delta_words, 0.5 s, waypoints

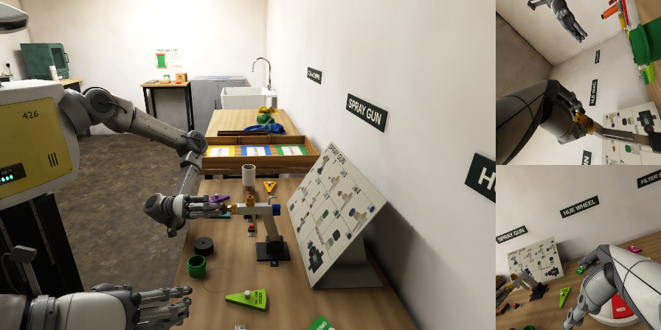R -166 396 362, 34 53 77, 94 -13 -32, 104, tips 9 -10 133, 25 112 135, 6 113 135, -11 113 131. L -83 438 687, 100 -3 3, -1 55 84, 18, tips 16 -33 134, 26 -68 135, 6 -68 135, -11 -47 60. Base. Camera 596, 0 40 92, 100 1 0

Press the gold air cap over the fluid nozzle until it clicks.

R right 0t500500500i500500500m500500500r500500500 L right 10 tipaway 1 close 15t498488496i499505499m500506498
